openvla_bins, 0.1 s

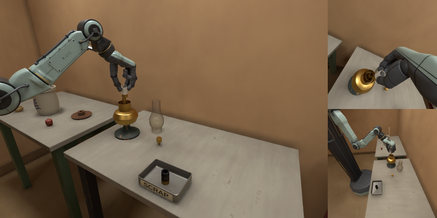R -178 -100 810, 1 93 38, 73 -26 63, 17, tips 19 36 149, 30 72 150, 8 73 150, -13 52 67. Camera 463, -1 -92 -38

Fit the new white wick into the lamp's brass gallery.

126 126 132 128 128 128 6 128 128 128 128 128 128 128 128 128 128 128 128
